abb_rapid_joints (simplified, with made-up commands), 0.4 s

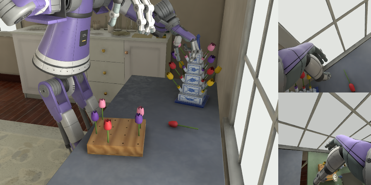R joints 105 64 -53 84 -115 92 -154, 538 -430 526, 0 0 -100, 97 -26 0, 96, tips 15 -12 123, 21 106 124, 4 106 125, -13 107 122. L joints 68 32 -52 117 28 -96 66, 505 81 313, 6 -10 -99, -99 -11 -5, 36, tips 15 -21 124, 24 -72 125, 6 -72 125, -10 -41 66. Torso joints 495. Base. Camera 836 -944 622, -43 81 -40, 88 47 1
T_ROB_R: MoveAbsJ [104.8,63.8,-52.6,83.7,-114.9,92.3,-153.7], v10, fine, tool0;
T_ROB_R: g_MoveTo 96.0;
T_ROB_R: Set_thumb [14.9,-12.0,123.1];
T_ROB_R: Set_index [21.1,105.6,124.2];
T_ROB_R: Set_middle [3.9,106.3,125.3];
T_ROB_R: Set_ring [-12.5,106.7,121.6];
T_ROB_L: MoveAbsJ [67.7,32.1,-51.7,117.1,28.3,-95.8,65.8], v10, fine, tool0;
T_ROB_L: g_MoveTo 35.9;
T_ROB_L: Set_thumb [14.9,-21.3,124.2];
T_ROB_L: Set_index [23.5,-72.1,125.1];
T_ROB_L: Set_middle [6.2,-72.4,125.3];
T_ROB_L: Set_ring [-9.9,-40.6,66.4];
Set_torso [495.2];
Set_base [0.0,0.0,0.0];

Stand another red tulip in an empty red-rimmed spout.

T_ROB_L: MoveAbsJ [64.9,23.4,-54.8,106.5,17.7,-100.8,78.4], v150, fine, tool0;
T_ROB_L: g_MoveTo 36.7;
T_ROB_L: Set_thumb [15.0,-20.7,124.2];
T_ROB_L: Set_index [23.5,-72.4,125.1];
T_ROB_L: Set_ring [-9.9,-40.6,66.7];
Set_base [0.0,-0.1,0.0];
